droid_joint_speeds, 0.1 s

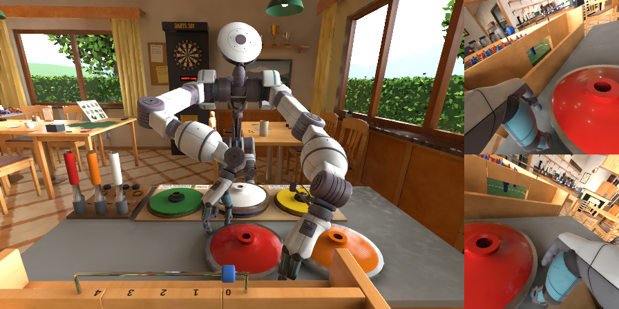R joints 109 27 -105 92 -136 87 -47, 808 -92 24, 13 9 -99, 57 -82 0, 35, tips 21 20 153, 21 96 154, 9 54 93. L joints 99 14 -71 30 94 -50 -29, 1014 114 23, -10 -12 -99, -82 57 1, 35, tips 21 -20 153, 22 -97 155, 8 -54 93. Torso joints 406. Base. Camera 1502 -51 505, -96 1 -29, 1 100 1

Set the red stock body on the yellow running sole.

[-0.03, -0.10, 0.00, -0.17, 0.00, -0.05, -0.04, 0.70, 0.000, 0.000, 0.000, 0.000, 0.000, 0.000, 0.000, 0.000, 0.000, -0.05, 0.01, -0.02, 0.08, -0.04, 0.05, 0.07, 0.70, 0.000, 0.000, 0.000, 0.000, 0.000, 0.000, 0.000, 0.000, 0.000, 0.000, 0.000, 0.000, 0.00]
